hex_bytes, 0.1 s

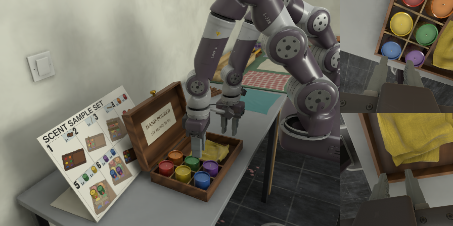R 195 558 933, 0 100 0, -86 0 51, 30. L 59 497 725, 0 100 1, 36 0 93, 31. Base. Camera 650, -3 45 89, 100 6 0

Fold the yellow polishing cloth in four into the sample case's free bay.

80A81E8098037FC872AD2800800800800800800AC8800800800
